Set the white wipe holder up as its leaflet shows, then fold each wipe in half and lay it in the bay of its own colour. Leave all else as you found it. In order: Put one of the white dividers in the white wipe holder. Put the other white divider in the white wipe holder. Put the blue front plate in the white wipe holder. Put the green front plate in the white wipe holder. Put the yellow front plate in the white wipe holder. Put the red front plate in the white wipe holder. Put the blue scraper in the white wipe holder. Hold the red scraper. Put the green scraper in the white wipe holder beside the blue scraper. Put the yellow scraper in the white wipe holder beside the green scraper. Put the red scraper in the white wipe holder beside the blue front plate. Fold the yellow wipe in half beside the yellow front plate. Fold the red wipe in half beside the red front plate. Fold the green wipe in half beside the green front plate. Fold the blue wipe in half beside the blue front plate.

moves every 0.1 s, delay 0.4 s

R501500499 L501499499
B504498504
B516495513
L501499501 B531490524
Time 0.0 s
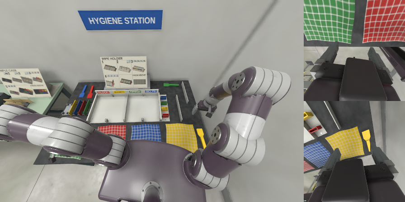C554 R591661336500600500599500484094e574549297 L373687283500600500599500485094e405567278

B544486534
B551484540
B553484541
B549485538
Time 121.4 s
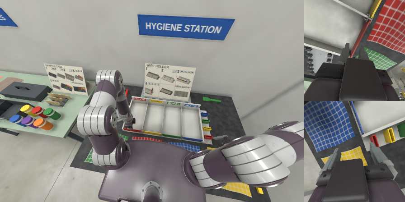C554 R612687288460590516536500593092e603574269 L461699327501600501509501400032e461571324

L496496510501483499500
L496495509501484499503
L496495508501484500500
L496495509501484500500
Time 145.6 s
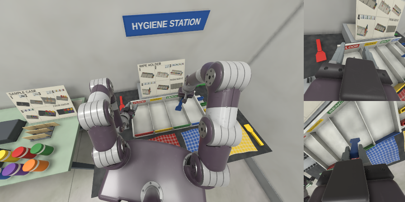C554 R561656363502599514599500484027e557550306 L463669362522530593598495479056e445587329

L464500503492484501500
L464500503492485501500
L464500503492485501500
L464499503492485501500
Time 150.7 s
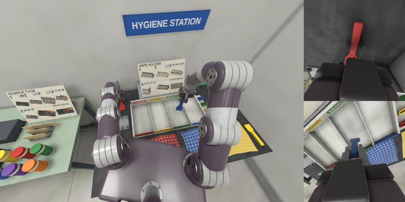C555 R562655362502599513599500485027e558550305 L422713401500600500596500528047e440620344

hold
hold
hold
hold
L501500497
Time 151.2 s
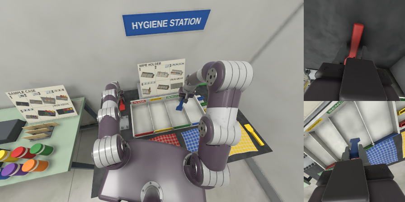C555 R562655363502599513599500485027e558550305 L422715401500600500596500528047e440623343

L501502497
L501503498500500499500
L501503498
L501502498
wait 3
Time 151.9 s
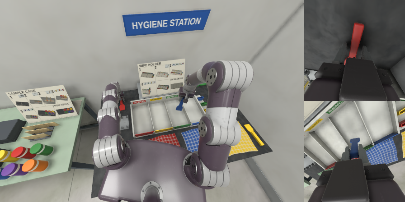C555 R562655363502599513599500485027e558550305 L422716401500600500596500528047e440624343

L501499498500500500484
hold
hold
hold
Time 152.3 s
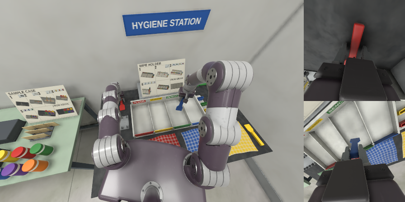C555 R562655363502599513599500485027e558550305 L422717401500600500596500528047e440625343

L501498498500500500484
hold
hold
hold
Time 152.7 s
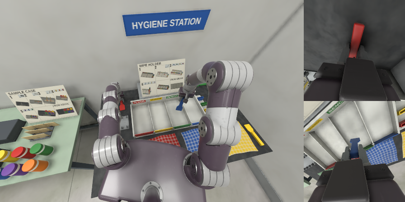C555 R562655363502599513599500485027e558550305 L422717401501600500596500528031e440626343

L501498499500500500490
hold
hold
hold
hold
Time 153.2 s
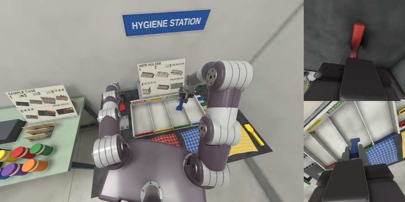C555 R562655363502599513599500485027e558550305 L422717400501600500596500528023e440626343

hold
L501495498
L501491497
L501485497501500500500
L501480495501500501500
L502474492503500501500
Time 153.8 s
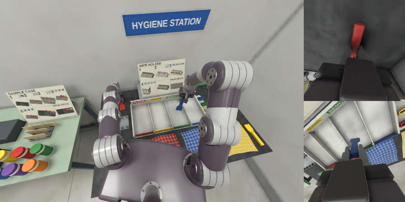C555 R562655363502599513599500485027e558550305 L422717401501600499596499528023e440626343

L504469488506500502500
L505465483509500503500
L506462479512500503500
L507460477513500503500
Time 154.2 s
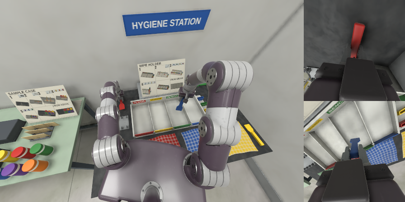C555 R562655362502599513599500485027e558550305 L422713400500600501596500528023e440617344

Re500500501 L507461476514499504500e506445481
L506465478514500504500
L506470481514500504500
L506477484514500504500
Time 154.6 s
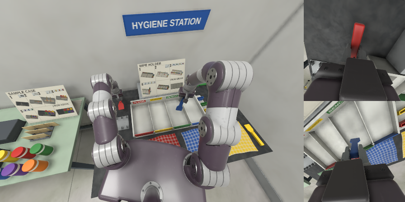C555 R562655362502599513599500485027e558550305 L424697393495598517596500528023e441591340

L506483486515501504500
L506486487516501504500
L507487487516501504500
L506486487516501504500
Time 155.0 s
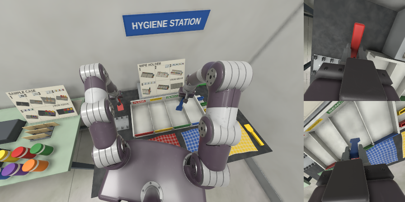C554 R562656363502599513599500485027e558550305 L427684385489592537596500528023e443571332

L506486487516501504500
L506486487516501504500
L507487487515502504500
L510488488514503503500
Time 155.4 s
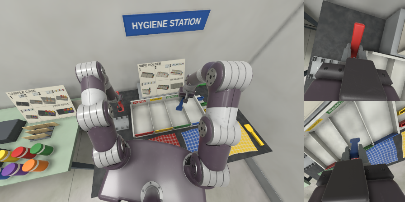C554 R562656363502599513599500485027e558550305 L429678380484582555596500527023e445565327

L513490489512505502500
L518493490508509501500
L523496491505513500500
L527498491503516500500
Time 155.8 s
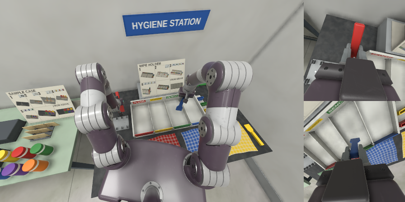C554 R562656363502599513599500485027e557550306 L432672374481565574597500525023e446565325

L528500491502517500500
L529500492501517499500
L529500491501517499500
L529499491501517499500
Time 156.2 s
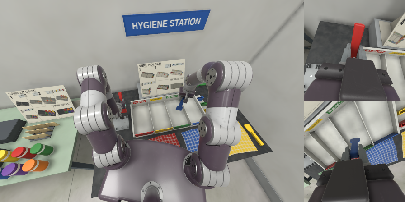C554 R562656363502599513599500485027e557550306 L440670371491557582599500511023e446567324

L528499491501517499500
L528500490501517500500
L529500490501518500500
L529500490501518499500
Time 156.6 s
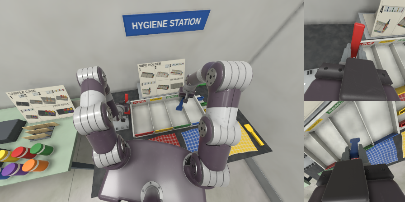C554 R562656363502599513599500485027e558550306 L451670368508555583600499490023e445569324

L528500490501517499500
L528500489501517500500
L528500489501517500500
L528500489501517500500
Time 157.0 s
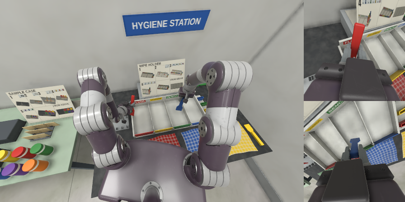C554 R562656363502599513599500485027e558550306 L464669364531554579593499464023e445570324

L528500489501517500500
L527500489501517500500
L527500489500517499500
L527500488501518499500
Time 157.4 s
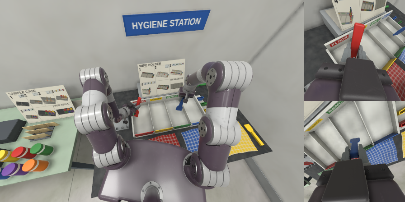C554 R562656363502599513599500485027e557550306 L476670360549552570582499443023e446570325

L527500489501517500500
L525500489501516500500
L523500489501515500500
L517499492501512500500
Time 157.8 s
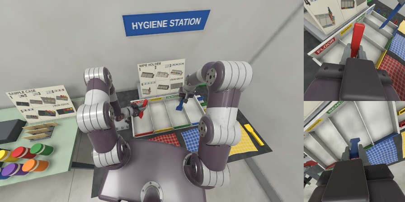C554 R562656363502599513599500485027e557550306 L488670356564551557567499425023e449571327

L511499495500508500500
L505500497
L502500498
hold
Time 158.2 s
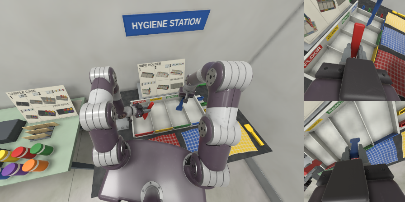C554 R562656363502599513599500485027e557550306 L498670352576550542548500412023e454571328

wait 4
L500500500
hold
hold
hold
B500499501
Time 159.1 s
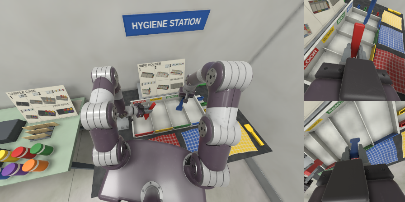C554 R562656363502599513599500485027e557550306 L500670351578550538544500410023e455571329

B500494504
B500486508
B500479513
B500472518
B501465522
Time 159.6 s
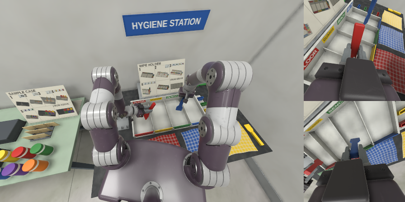C554 R562656363502599513599500485027e557550305 L500670351578550538544500410023e455572329

B501458526
L500499499 B501452530
B501447534
B502442537
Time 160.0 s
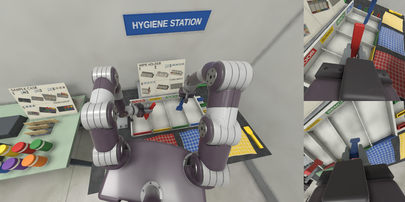C555 R562656363502599513599500485027e558550305 L501670351578550538544500410023e457572329

B502438540
B502434542
B502431544
B503428545
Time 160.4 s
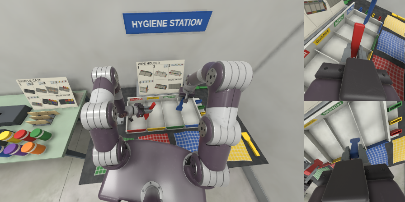C554 R562656363502599513599500485027e558550306 L500670351578550538544500410023e456572329

B503426546
B503425547
B503425548
B503425548
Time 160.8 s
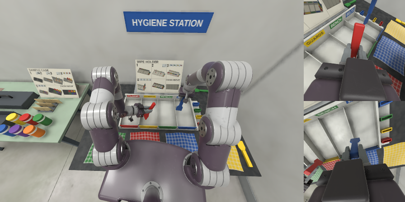C554 R562656363502599513599500485027e558550306 L500670351578550538544500410023e456572329

B503427546
B502429545
B502432544
B502435541
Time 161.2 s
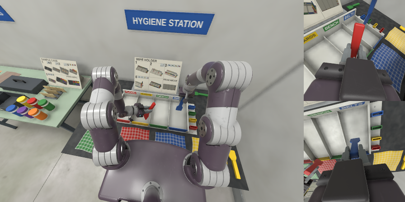C554 R562656363502599513599500485027e557550306 L500670351578550538544500410023e455572329

B502439539
B502443536
B502448533
B501454528
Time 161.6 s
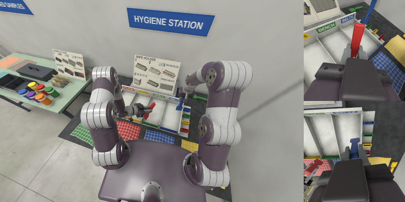C554 R561656363502599513599500485027e557550306 L500670351577550538544500410023e455572329

B500461525
B500468521
B500474517
B500481512
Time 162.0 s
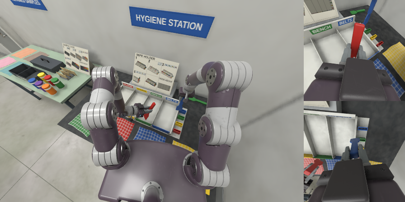C554 R561656363502599513599500485027e557550306 L500670351577550538544500410023e455572329

B500488507
hold
hold
hold
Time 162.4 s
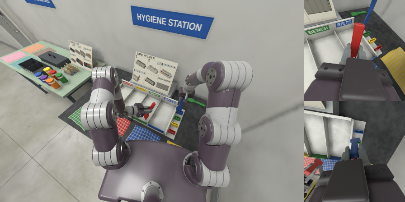C554 R561656363502599513599500485027e557550306 L500670351577550538544500410023e454572329

hold
hold
hold
R503501500500503500500
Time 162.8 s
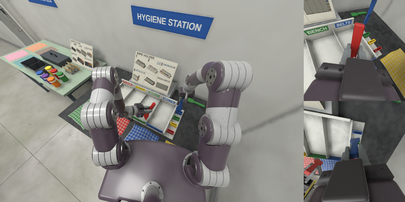C554 R561656363502599513599500485027e556550306 L500670351577550538544500410023e454572329

R504503502500507500500
R506506504500511500500
R508508506501513500500
R510508506501515500500
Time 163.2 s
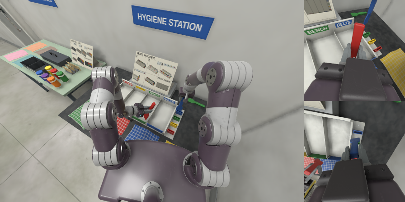C554 R562656363502599513599500485027e557550306 L500670351578550538544500410023e455572329

R510508505501515500500
R508508504500512500500
R506509503500509500500
R503509501
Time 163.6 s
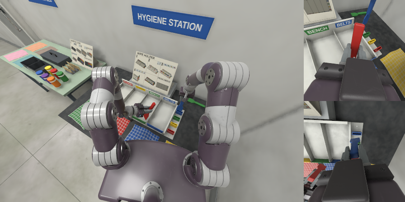C554 R564658365504599513596500471027e558552308 L500670351578550538544500410023e455572329

R501509499
R500507499
R500505499
hold
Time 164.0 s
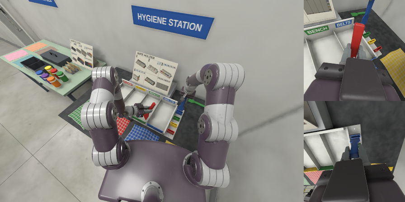C554 R567662367506599512589500454027e559556311 L500670351578550538544500410023e455572329

hold
R500499499
hold
hold
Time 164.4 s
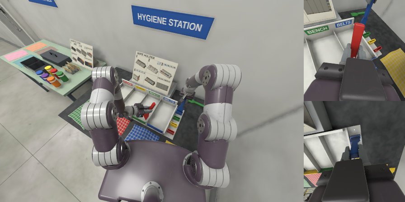C554 R568666367506599512588500453027e560558313 L500670351578550538544500410023e455572329

R501500498
R502502498
R502503498
R501503499
R500504499
R500504499
R500504498
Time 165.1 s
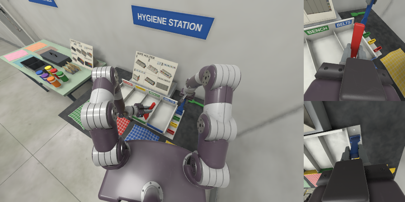C554 R568667367506599512588500453027e560558313 L500670351578550538544500410023e455572329

R500504498
R500504499
R500504499
R500505499
